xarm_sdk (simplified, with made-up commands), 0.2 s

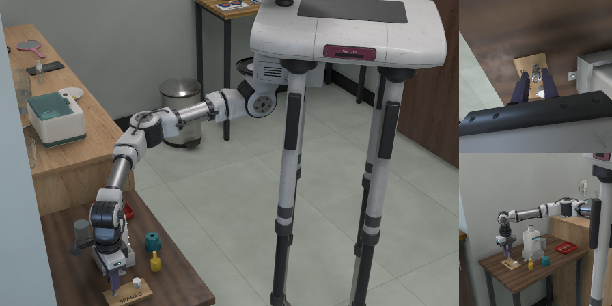R 536 565 62, 1 0 -100, 65 -76 1, 24. Base. Camera 26 1685 1204, 15 -84 -53, -98 -18 1
arm.set_servo_cartesian([535.7, 564.6, 62.3, 179.6, -0.3, 40.4])
arm.set_gripper_position(183)
base.move(0.0, 0.0, 0.0)

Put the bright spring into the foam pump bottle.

arm.set_servo_cartesian([535.7, 564.5, 62.4, 179.6, -0.2, 40.4])
arm.set_gripper_position(95)
base.move(-0.2, 0.1, 0.0)
